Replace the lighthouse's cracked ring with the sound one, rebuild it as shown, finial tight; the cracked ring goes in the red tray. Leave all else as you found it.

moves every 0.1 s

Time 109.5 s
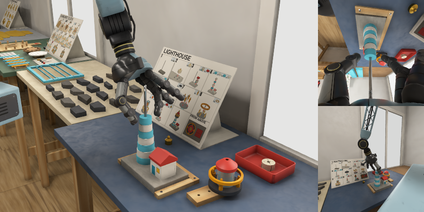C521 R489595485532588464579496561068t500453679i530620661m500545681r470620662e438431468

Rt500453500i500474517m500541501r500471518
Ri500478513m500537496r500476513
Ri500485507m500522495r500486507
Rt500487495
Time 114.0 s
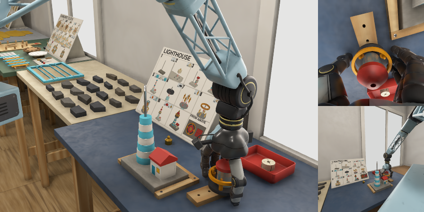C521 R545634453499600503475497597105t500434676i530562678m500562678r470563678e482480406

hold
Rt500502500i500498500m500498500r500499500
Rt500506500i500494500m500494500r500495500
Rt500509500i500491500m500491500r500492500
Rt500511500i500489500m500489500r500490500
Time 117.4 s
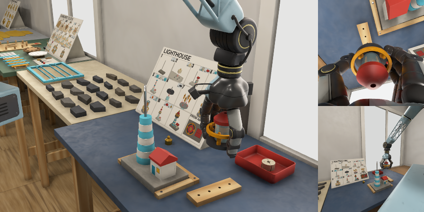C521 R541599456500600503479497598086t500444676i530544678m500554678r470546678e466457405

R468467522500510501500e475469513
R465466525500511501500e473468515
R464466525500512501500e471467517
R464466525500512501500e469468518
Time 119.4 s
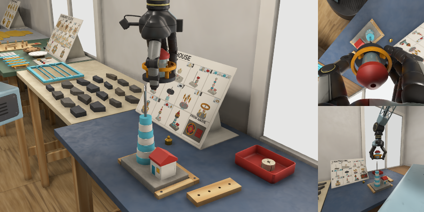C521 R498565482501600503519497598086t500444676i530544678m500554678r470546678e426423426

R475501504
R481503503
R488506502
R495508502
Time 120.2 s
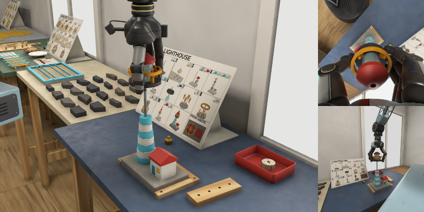C521 R489569484501600504519496598086t500444676i530544678m500554678r470546678e423421428

hold
R500501500
R500503500
R500505500
R500505500
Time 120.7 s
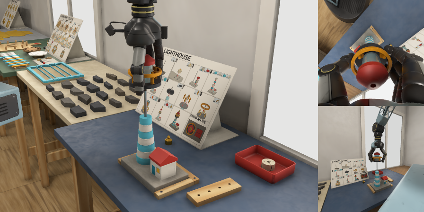C521 R489570484501600504519496598086t500444676i530544678m500554678r470546678e424421428

hold
hold
hold
R500504500
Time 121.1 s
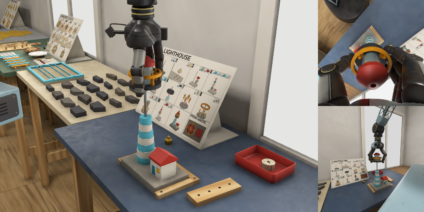C521 R489571484501600504519496598086t500444676i530544678m500554678r470546678e424422428

R500507500
R500508500
R500507500
R499506500
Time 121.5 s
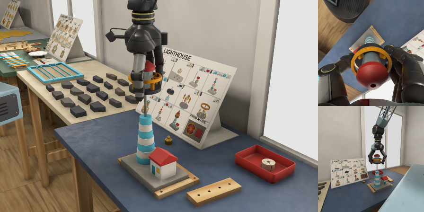C521 R489574484501600504519496598086t500444676i530544678m500554678r470546678e427423428

R500505500
hold
hold
hold
R499504500
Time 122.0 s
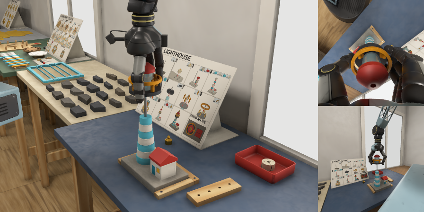C521 R489575484501600504519496598086t500444676i530544678m500554678r470546678e428423428

R499508500
R500510500
R500509500
R500506500
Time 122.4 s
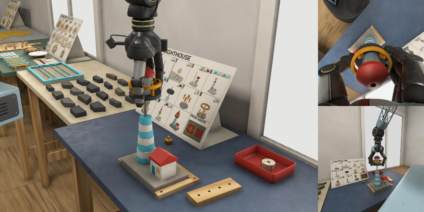C521 R489579483501600504519496598086t500444676i530544678m500554678r470546678e431425428

hold
hold
hold
hold
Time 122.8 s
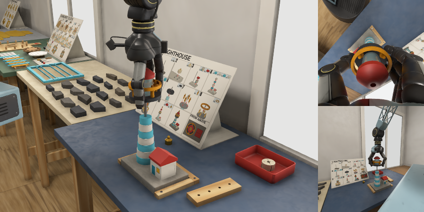C521 R489579484501600504519496598086t500444676i530544678m500554678r470546678e431425428

R500503500500500501500
R500507500501500502500
R500511500e513507495
R500512500e512507497
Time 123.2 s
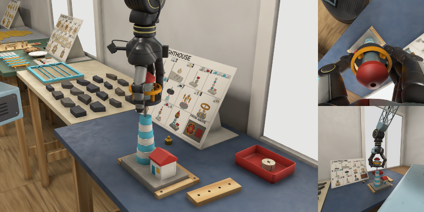C521 R489583483499600504519496598086t500444676i530544678m500554678r470546678e435427427

R499508500e508504500
Re502501501
R500500500
hold
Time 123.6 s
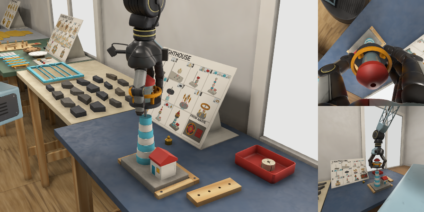C521 R489584484499600504519496598086t500444676i530544678m500554678r470546678e437428427

hold
R500503500
R500507500
hold
R500502500
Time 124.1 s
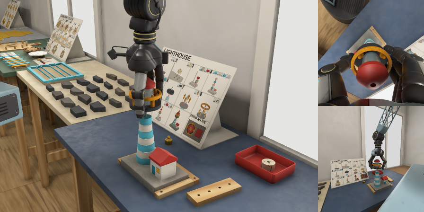C521 R489587484499600504519496598086t500444676i530544678m500554678r470546678e438429428

hold
hold
R500506500
R500512500
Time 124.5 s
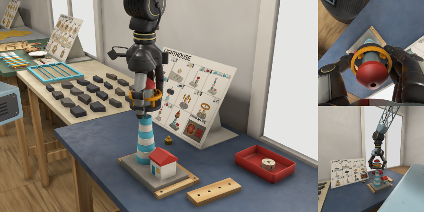C521 R489587483499600504519496598086t500444676i530544678m500554678r470546678e439429428

R500516500
R500516500
R499513500
R500509500
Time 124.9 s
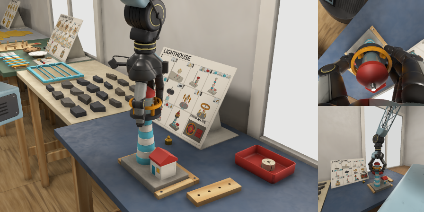C521 R489594484499600505519496598086t500444676i530544678m500554678r470546678e444432429

hold
hold
hold
Ri500496499r500495499
R500500500t500507502i500507501m500492501r500504501
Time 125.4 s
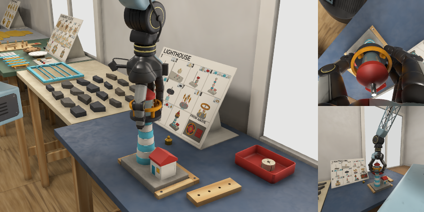C521 R489595484499600505519496598086t500444676i530544678m500554678r470546678e445432430

Rt500491505i500536501m500507504r500532502
Rt500473503i500559493m500527502r500557494
Rt500468499i500560484m500532499r500559485
Rt500475497i500544480m500522498r500545478
